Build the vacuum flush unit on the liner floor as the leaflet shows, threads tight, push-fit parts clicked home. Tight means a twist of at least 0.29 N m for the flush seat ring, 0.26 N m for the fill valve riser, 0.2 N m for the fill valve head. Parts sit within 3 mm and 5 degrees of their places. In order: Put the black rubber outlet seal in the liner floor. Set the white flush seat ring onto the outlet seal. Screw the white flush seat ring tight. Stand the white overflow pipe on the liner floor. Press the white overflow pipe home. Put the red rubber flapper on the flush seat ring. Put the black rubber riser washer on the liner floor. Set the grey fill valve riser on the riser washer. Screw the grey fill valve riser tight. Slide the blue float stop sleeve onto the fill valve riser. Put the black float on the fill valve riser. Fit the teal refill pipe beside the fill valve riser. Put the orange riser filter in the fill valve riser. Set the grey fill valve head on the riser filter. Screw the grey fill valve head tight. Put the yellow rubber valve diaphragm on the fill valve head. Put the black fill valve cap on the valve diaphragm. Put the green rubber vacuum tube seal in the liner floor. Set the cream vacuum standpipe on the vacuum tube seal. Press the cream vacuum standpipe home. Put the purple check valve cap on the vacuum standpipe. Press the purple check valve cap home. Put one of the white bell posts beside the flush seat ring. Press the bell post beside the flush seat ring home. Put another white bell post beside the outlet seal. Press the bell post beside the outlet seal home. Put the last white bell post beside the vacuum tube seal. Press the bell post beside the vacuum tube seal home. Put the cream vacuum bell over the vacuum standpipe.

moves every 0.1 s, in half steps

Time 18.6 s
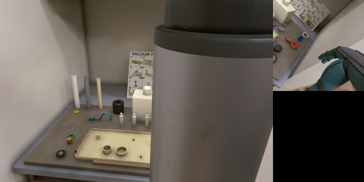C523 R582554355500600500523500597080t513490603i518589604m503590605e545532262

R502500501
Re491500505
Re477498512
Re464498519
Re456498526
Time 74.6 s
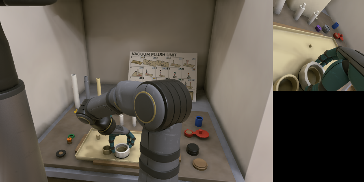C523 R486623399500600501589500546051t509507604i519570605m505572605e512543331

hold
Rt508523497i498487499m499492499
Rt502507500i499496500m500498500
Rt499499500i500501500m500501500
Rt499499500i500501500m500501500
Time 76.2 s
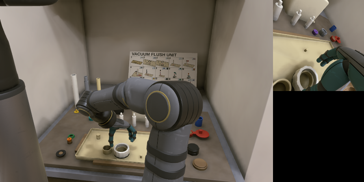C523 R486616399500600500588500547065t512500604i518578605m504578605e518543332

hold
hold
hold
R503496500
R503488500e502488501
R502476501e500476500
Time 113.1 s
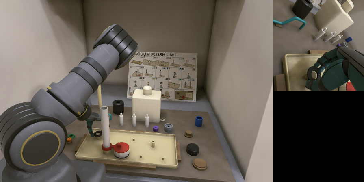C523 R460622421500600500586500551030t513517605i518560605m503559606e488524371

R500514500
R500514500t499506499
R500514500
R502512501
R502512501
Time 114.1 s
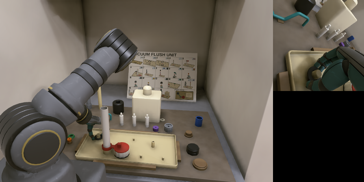C523 R460626421500600500586500551030t512517605i518560605m503559606e488527373

hold
R500500500500502500500t500505499i500498500m500498499
Rt500502500i500499500m500499500
Rt500499500i500501500m500501500
R500500500500500500500t500498500i500501500m500501500
Rt500498500i500502500m500502500
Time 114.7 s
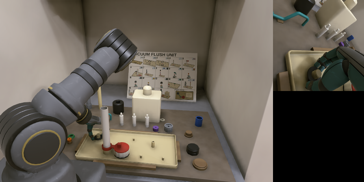C523 R460626421500600500586500551033t512515605i518561605m503560605e487527373

R502496501t500498500i500503500m500503500
R502466501t500494500i500506500m500508500
R500434503500498500500t501500500i500500499m500503500
R496422517500490500500t501503500i500498500m500499500e501454464
R492424538500480500500
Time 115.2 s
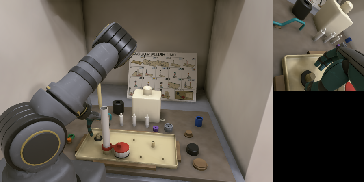C523 R460621421500600500586500551040t512512605i518564605m503565606e487522370

R487422567500466500500
R483410593500454500500
R479394610500444500500e498476480
R476382617500440500500e500484484
R472378622500436500500e501496496
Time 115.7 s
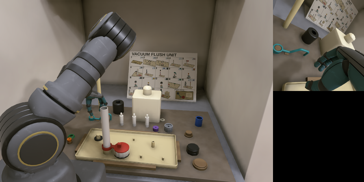C523 R457603437500600500568500573034t512515605i518562605m503563605e487517366

R467380625500436500500e497508510
R460388630500436500500e489522530
R452400637503438500500e479538550
R443418642503440500500e461552569
R436434647503444500500e440566585
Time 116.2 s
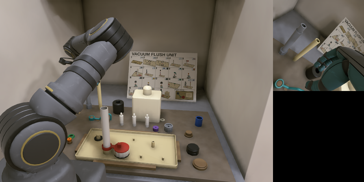C523 R449582462500600499534501594034t512516605i518562605m503563605e484521371

R432452649501448498500e413580597
R430470645501452498500
R438492623500458500500
R451510591500466500500
R470516556501478498500
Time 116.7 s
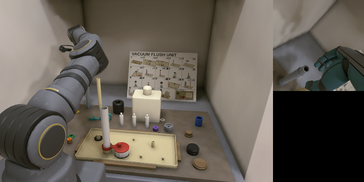C523 R437576487499600499504501600034t512516605i518562605m503563606e465536388

R484514529
hold
hold
hold
hold
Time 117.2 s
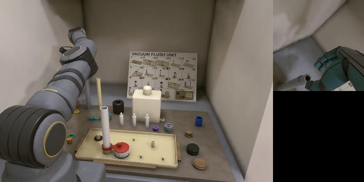C523 R435577491500600500499500600034t512516605i518562605m503563606e459540390

R500518497500498500500
R499536494
R501552496
R501558496
R503556497
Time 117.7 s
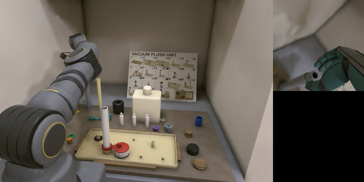C523 R434585491500600500498500600034t512516605i518562605m503563606e462541390

R500554497500500503500t500503500i500497500m501497500
R501540498t500505500i500495500m501494500
Rt500505500i500494500
Rt500505500i500494500m500494500
Rt500505500i500494500m500494500
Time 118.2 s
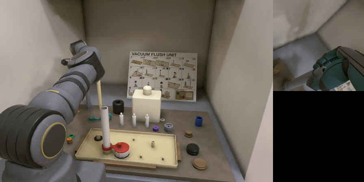C523 R434591490499600500498500600021t513521605i518555606m504556606e464543390

Rt500505500i500494500m500494500
Rt500505500i500494500m500494500
Rt500504499i500498499m500499499
Rt501510497i500495498m500498498
Rt501515495i499493497m500496497
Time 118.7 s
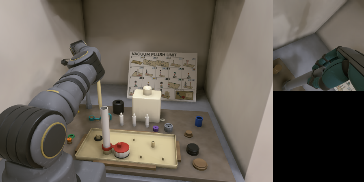C523 R434591490499600500498500600016t513524605i518552605m504553605e464543390

R501494498t501515495i499492497
R501468498t501509497i500494498
R501438498t501508498m500496499
R502414501t501509498
R503408497500498500500
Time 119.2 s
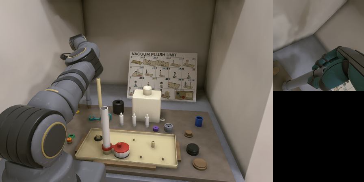C523 R434583490499600500498500600015t512524604i518551605m503553605e463541390

R515424481500490500500e523472488
R531446459500480500500t501511497i499494498
R554464431500456500500t501513496i499493498m500495498
R573474408500432500500
R586482389500412500500i499492497e652508425
